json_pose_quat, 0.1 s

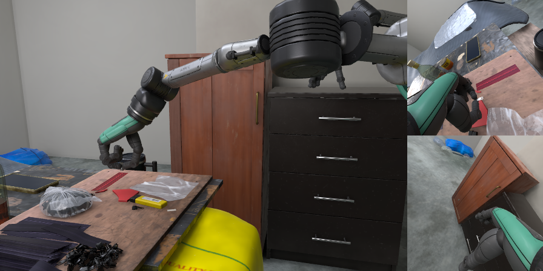R 532 29 219, 0 0 -100, 100 0 0, 96, tips 15 -12 123, 21 106 124, 4 106 125, -13 107 122, -28 104 102. L 537 679 47, -1 -1 -100, -54 -84 2, 0, tips 17 -36 106, 19 -53 108, 6 -43 68, -10 -41 61, -22 -40 55. Camera -189 865 278, 86 -47 -20, -49 -87 -1
{"right": {"position": [0.532, 0.029, 0.219], "rotation": [0.000, 0.707, 0.707, 0.000], "gripper": 0.096, "thumb": [0.015, -0.012, 0.123], "index": [0.021, 0.106, 0.124], "middle": [0.004, 0.106, 0.125], "ring": [-0.013, 0.107, 0.122], "little": [-0.028, 0.104, 0.102]}, "left": {"position": [0.537, 0.679, 0.047], "rotation": [0.007, 0.959, -0.283, -0.003], "gripper": 0.000, "thumb": [0.017, -0.036, 0.106], "index": [0.019, -0.053, 0.108], "middle": [0.006, -0.043, 0.068], "ring": [-0.010, -0.041, 0.061], "little": [-0.022, -0.040, 0.055]}}

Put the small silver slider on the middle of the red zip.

{"right": {"position": [0.533, 0.029, 0.219]}, "left": {"position": [0.584, 0.686, 0.030], "rotation": [0.003, 0.948, -0.319, 0.002], "thumb": [0.018, -0.037, 0.105], "index": [0.019, -0.051, 0.107], "middle": [0.006, -0.043, 0.069], "little": [-0.021, -0.040, 0.055]}}
